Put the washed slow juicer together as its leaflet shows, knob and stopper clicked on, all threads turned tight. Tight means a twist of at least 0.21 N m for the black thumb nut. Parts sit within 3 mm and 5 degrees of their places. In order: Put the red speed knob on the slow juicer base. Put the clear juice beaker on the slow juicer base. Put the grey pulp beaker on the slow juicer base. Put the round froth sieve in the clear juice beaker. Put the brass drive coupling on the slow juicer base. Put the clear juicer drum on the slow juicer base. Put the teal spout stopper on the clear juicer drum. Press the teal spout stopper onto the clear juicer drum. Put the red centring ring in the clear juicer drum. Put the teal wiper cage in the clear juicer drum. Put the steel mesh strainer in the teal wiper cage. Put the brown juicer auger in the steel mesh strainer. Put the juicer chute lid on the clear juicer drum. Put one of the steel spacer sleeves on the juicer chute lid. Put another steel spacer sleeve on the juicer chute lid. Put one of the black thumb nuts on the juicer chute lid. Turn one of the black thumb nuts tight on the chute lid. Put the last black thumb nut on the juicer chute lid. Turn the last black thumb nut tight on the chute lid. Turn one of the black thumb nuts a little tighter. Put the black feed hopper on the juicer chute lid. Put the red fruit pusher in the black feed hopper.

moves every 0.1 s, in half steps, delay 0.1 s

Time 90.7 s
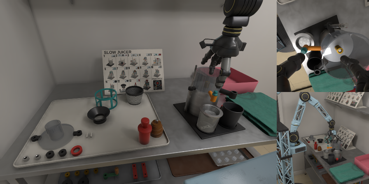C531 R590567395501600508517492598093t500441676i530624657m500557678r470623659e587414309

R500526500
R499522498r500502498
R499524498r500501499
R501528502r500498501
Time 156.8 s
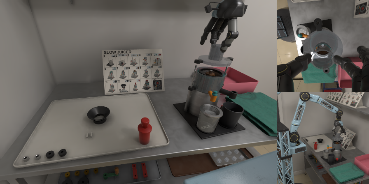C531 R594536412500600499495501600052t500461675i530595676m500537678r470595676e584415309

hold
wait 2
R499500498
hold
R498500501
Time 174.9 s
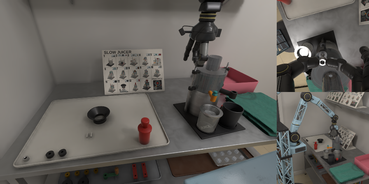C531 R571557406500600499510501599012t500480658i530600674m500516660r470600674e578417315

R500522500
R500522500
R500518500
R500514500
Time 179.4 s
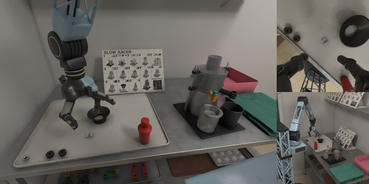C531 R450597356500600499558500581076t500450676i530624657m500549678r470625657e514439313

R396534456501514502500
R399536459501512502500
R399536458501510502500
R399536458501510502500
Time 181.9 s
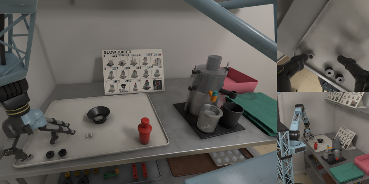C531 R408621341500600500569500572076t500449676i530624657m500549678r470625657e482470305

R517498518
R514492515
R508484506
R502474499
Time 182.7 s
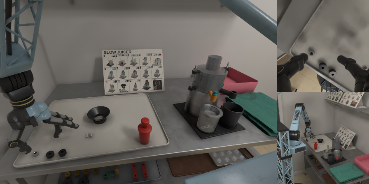C531 R411615344500600500569500572076t500449676i530624657m500549678r470625657e486466306

hold
hold
R501488502
R500480500
R496484495
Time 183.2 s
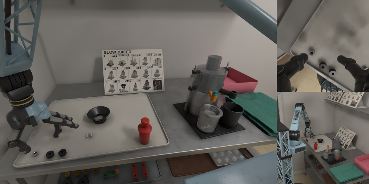C531 R411614344500600500569500572076t500449676i530624657m500549678r470625657e486465306

R490502486
R479524477499496498500
R474538472t500502500m500498500
R477536477500496500500t500505496m500495496
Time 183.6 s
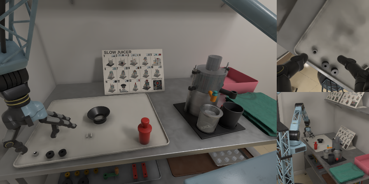C531 R409614341500600500569500573076t500449676i530624657m500549678r470625657e485466305

R487528485t500509490m500491490
R496514495t500511486m500490486
Rt500511486m500490487
Rt500509491m500491492
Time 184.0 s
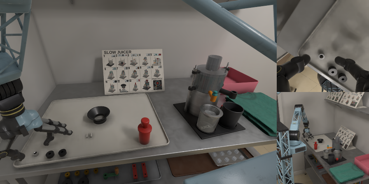C531 R406620338500600500567500574057t500458668i530624657m500539668r470624657e482471303

Rt500506495m500490496
Rm500492499
Rt500502500
R500502500t500504502
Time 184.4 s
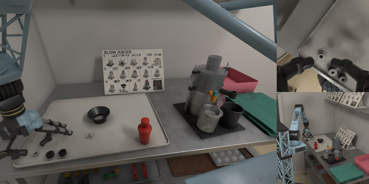C531 R406620338500600500567500574036t500468657i530624657m500527660r470625657e482471303

R499508498t500497502m500497499
R498516494t500501500i500496503m500495498r500497503
R499522496t500504500i500500499m500499500r500501500
R499524498t500503499i500500499m500499500r500499501
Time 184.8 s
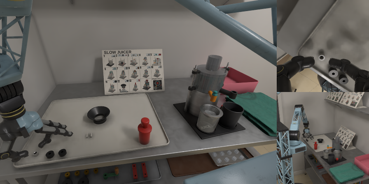C531 R406622338500600500567500574032t500468658i530623658m500523660r470624657e481472303

R500522500t500504499i500495504m500497499r500493506
R500516500t500502500i500502499m500499501r500501500
R500508500t500505500m500496501
R502504499t500508500m500496501
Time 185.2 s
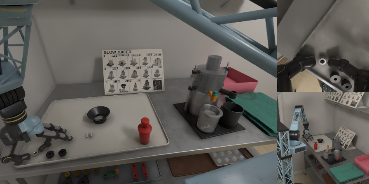C531 R405626337500600500567500574025t500472658i530621660m500521659r470621660e479475304

Rt500505500m500495500
Rt500504500m500496500
R500498500t500503500
Rt500499499m500499499
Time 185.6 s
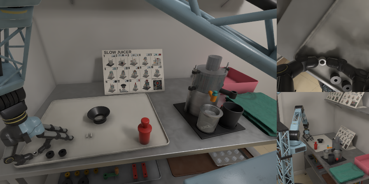C531 R405627337500600500567500574016t500478658i530625657m500517660r470625657e479475304

Rt500501498i500496503m500496497r500496503
Ri500493506m500495497r500493506
Rt500503499i500493506m500495498r500492506
Ri500492506r500492506
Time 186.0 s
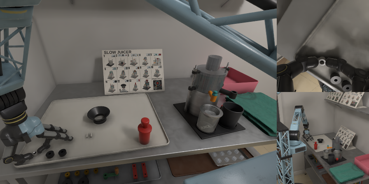C531 R405627337500600500567500574014t500478657i530621660m500515659r470621659e479475304

Ri500492506r500492506
Rt500503499i500492506r500492505
Ri500492506m500495499r500492505
R499494498i500492505r500492505
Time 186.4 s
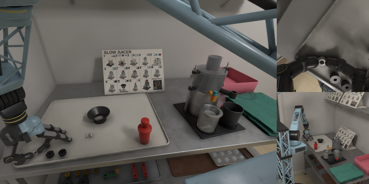C531 R406627338501600500567499574013t500479658i530616664m500515659r470615664e479475303

R499480498
R505460503t500503499i500492505m500495498r500494504
R517442508i500492505r500495503
R538428516i500492505r500495503
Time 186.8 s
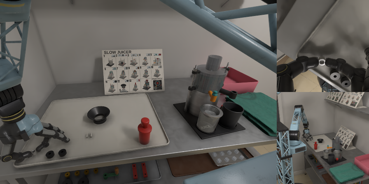C531 R406623337501600500567500574013t500479658i530608669m500515660r470608669e481472303

R560420523500498500500
R579422532i500496502r500496503
R590430533500498500500
R595438536m500495497r500497502
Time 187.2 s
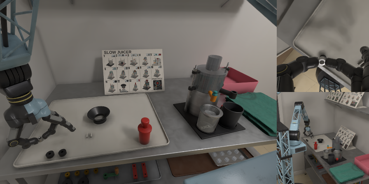C531 R416608342500600500567500575013t500479658i530601674m500515660r470603672e491458304

R596442538499498498500
R598444539499498498500
R598446539499496498500e575442516
R600446539499496498500
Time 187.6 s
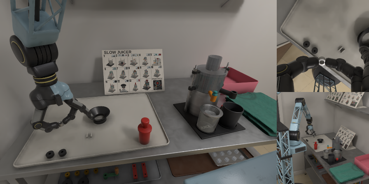C531 R436596349499600500566500575013t500479658i530599674m500515660r470601673e505444306

R600446539499496498500
R598446537
R598446537499496498500
R598446539
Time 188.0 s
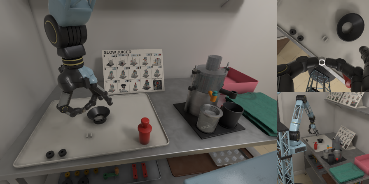C531 R456585357499600500564500577013t500479658i530599674m500515660r470601673e521432308

R598448539499496498500
R598448537499496498500
R599450537499496498500
R600448539499496498500
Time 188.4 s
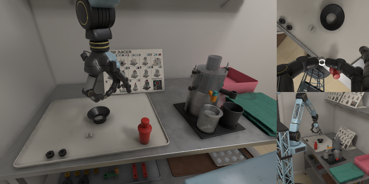C531 R475574364499600500562500579013t500479658i530599674m500515660r470601673e536424307

R601450541
R601452541499496498500
R600454539
R602454538499496498500
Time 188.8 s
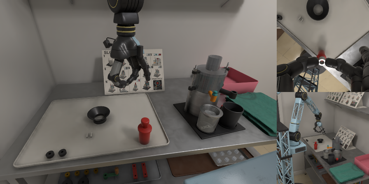C531 R496564372499600500559500580013t500479658i530599674m500515660r470601673e550418304

R602454538
R602456540499496498500
R602458540
R604462540499496498500
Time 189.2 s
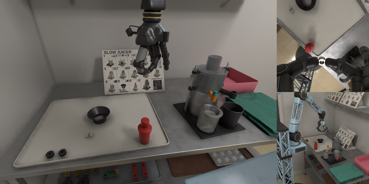C531 R516555380499600500557500582013t500479658i530599674m500515660r470601673e562414300

R605462541
R605466541499496498500
R605466541
R605470541499496498500
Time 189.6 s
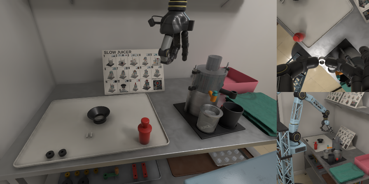C531 R538547388499600500555500583013t500479658i530599674m500515660r470601673e569412298

R607472541
R607478541500496500500
R607480543
R609484542499496498500
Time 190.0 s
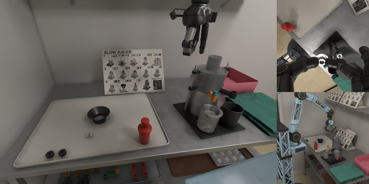C531 R559541396499600500553501585013t500479658i530599674m500515660r470601673e574412299

R609490542
R609496542501496498500
R609500542
R611506542
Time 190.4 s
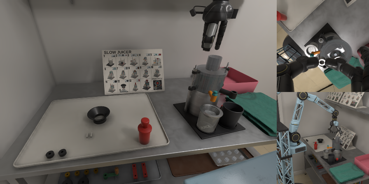C531 R581539405499600500551501586013t500479658i530599674m500515660r470601673e577413304

R609512542500498500500
R607522541
R602532538
R581544531
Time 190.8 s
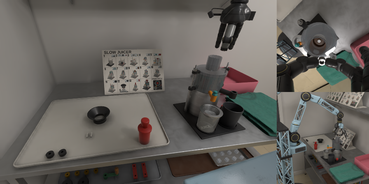C531 R603541413499600499550501587013t500479658i530599674m500515660r470601673e581416315

R556554522
R528552511
R509540504
R500522500
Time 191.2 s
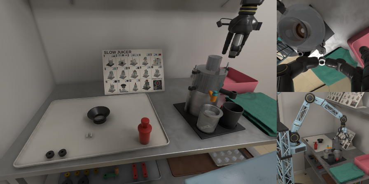C531 R616551418499600499550501587013t500479658i530599674m500515660r470601673e584421326

R498510499
hold
hold
hold
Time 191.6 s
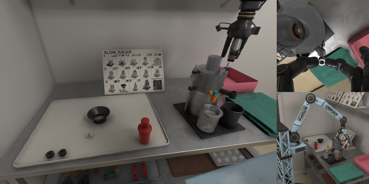C531 R616555418499600500550501587013t500479658i530599674m500515660r470601673e584422327

R498504499501500498500
R498510499
R498516499
R500520500
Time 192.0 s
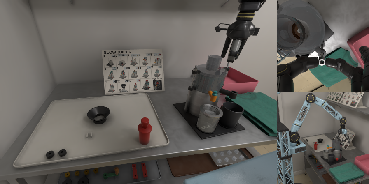C531 R616556418501600500550500587013t500479658i530599674m500515660r470601673e583422327

R500522500
R499522498
R499522498
R500520500
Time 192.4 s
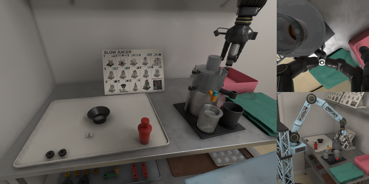C531 R616560418501600500550500587013t500479658i530599674m500515660r470601673e583423329

R500518500
R500514500
R500508500
hold
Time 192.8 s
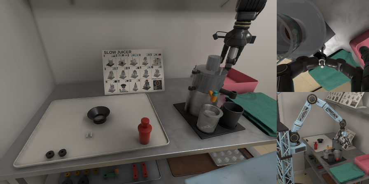C531 R616564418501600500550500587013t500479658i530599674m500515660r470601673e584424331

hold
Rt500502499m500496498
R500498500t500501500m500499500
Rt500499500m500501500
hold
Rt500499500
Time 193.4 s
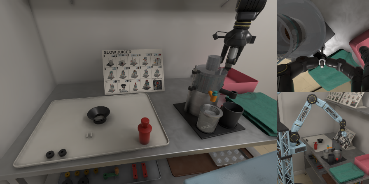C531 R616564418501600500550500587015t500478658i530599674m500516661r470601673e584424331

Rt500499500m500501500
Rt500496500m500503500
R500498500t500493500i500508495m500508499r500508496
R500488500t500495500i500516490r500515491
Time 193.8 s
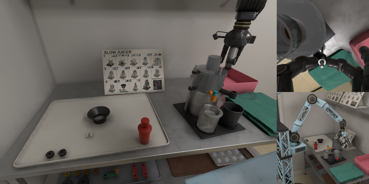C531 R616564418501600500550500587019t500476658i530600674m500518660r470601673e584424331

R500478500t500499500i500518488m500504500r500516489
R500468500t500502500i500516489r500514490
R500464500i500510493r500510492
R500468500i500506495r500507495
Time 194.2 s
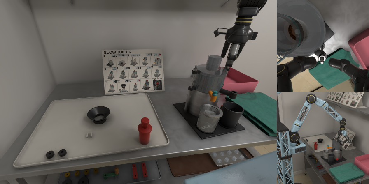C531 R616559418501600500550499587027t500473658i530620661m500523660r470620661e583423329

R500476500
Ri500502498
Ri500505496r500502498
hold
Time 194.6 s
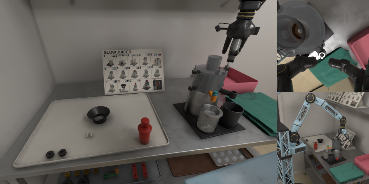C531 R616555418501600500550499587026t500474658i530621660m500523660r470624658e583422326

Ri500502498
hold
Rt500497503m500503503
Rt500484513m500517513
Rt500461521m500541520
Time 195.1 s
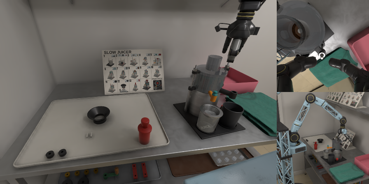C531 R616555418501600500550500587029t500473660i530625657m500525662r470624657e583422327

Rt500446516m500551515
Rt500452506m500544505
Rt500468498m500528498
Rt500483496m500515497
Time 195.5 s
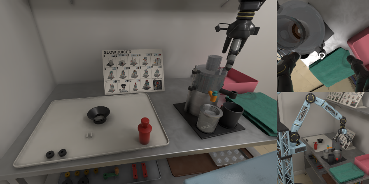C531 R616555418501600500550500587138t500419679i530625657m500580680r470624657e583422327

hold
hold
R499482498m500501500
R495466497
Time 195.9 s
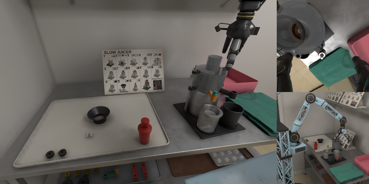C531 R616555418501600500550500587152t500408676i530625657m500590678r470624657e583422327

R478454494
R454458490500498500500
R422478487500496500500
R399498480500492500500
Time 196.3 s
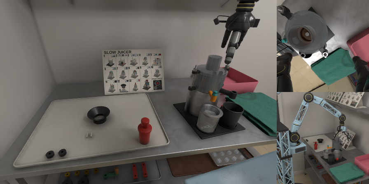C531 R610547417501600501549499587152t500407676i530625657m500591678r470624657e582419321

R390518477498488501500
R390526479498484501500
R390534479500480500500
R390536477500476500500
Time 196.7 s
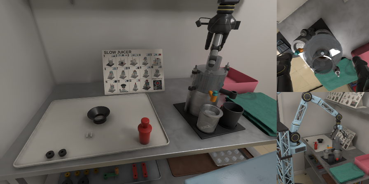C531 R588550412501600500541500591152t500407676i530625657m500591678r470625657e577417316

R391536472500472500500
R393536472501470502500
R394536469501468502500
R395538467501468502500t500503500m500498500
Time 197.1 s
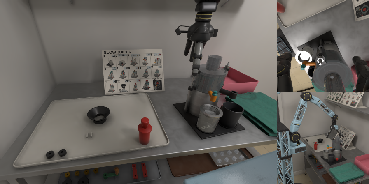C531 R566558407501600501522499598152t500407676i530625657m500591678r470625657e572417315

R395538465498468501500t500506500m500494500
R396538462498468501500t500509500m500492500
R398536460501468502500t500510500m500491500
R399536458501468502500t500510500m500490500
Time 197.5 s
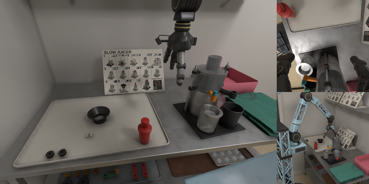C531 R544566400501600500499500600145t500415676i530625657m500583678r470625657e566419316

R398536456501468502500t500509500m500490500
R398538456500468500500t500507500m500489500
R398538456500468500500t500506500m500490500
R398538454501468502500t500506500m500489500
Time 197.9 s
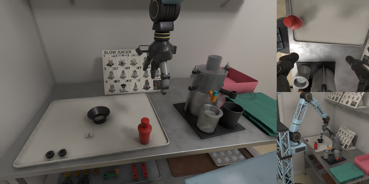C531 R524573391501600501477500597122t500425676i530625657m500570679r470625657e559420317

R400536453501468502500t500507500m500489500
R401536451499468502500t500508499m500489499
R401536451499468502500t500508499m500489499
R403538450500470500500t500508500m500489500
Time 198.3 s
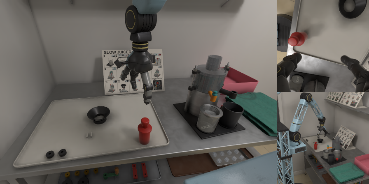C531 R503581381500600500455500589100t500433676i530625657m500557678r470625657e550424319

R403538448500470500500t500508500m500489500
R400536447501468502500t500509500m500489500
R403536448501468502500t500510500m500489500e442526500
R405536448501468502500t500510500m500489500
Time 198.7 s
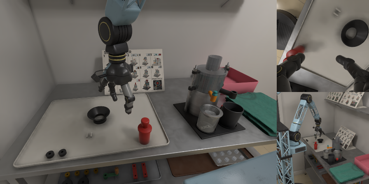C531 R483588371500600501436500577078t500442676i530625657m500543678r470625657e539429321

R402538446501468502500t500509500m500488500
R404538446501468502500t500510500m500489500
R404536446500468500500t500511500m500495500
R404536446500468500500t500512500m500497500
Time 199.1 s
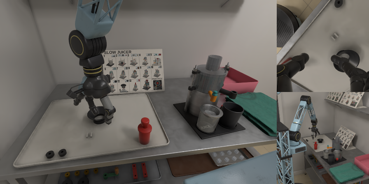C531 R464596360500600501421500561054t500453676i530625657m500530678r470625657e526435321

R402536446501472502500t500512500
R405538448501476502500t500512500
R404536446501480502500t500502499i500498501m500495499r500498501
R406538445501482502500t500501500i500500499m500499500r500501500
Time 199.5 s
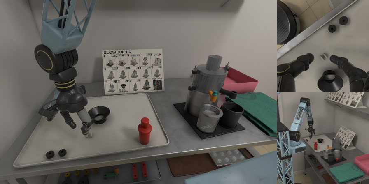C531 R444604349501600501410500545039t500466676i530624657m500529678r470624657e513444320

R409536450501486502500t500503500i500501499
R419534454501490502500t500503500i500501500m500498500r500501500
R434528462t500506499i500497503m500494499r500495505
R451524472t500502500i500500501m500501500r500500501
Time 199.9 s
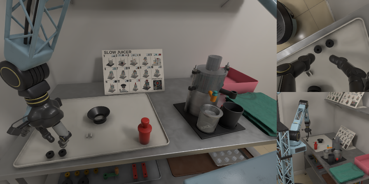C531 R426611339500600501407500536035t500468676i530625657m500526678r470625657e501454317

R471518485
R486514494
hold
R500500500
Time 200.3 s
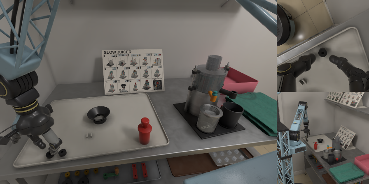C531 R420615336500600501407500536034t500470676i530624657m500527678r470623658e495459315

hold
hold
hold
R501510498498500501500
R501520496498500499500
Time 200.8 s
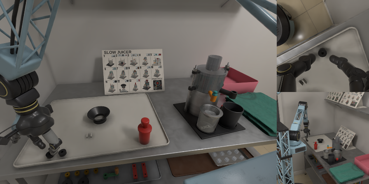C531 R420615336500600501407499536035t500470676i530624657m500527678r470623658e495459315

R499528498498500499500
R499528498
R500524500
R500518500t500502500m500499500
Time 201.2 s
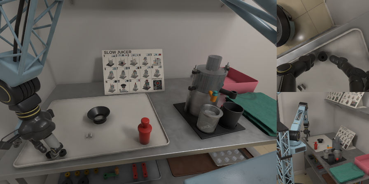C531 R420620336500600499407500536035t500470676i530624657m500527678r470623658e493462317

R500510500t500505500m500496500
R502506499
Rt500505500m500496500
Rt500505500m500496500
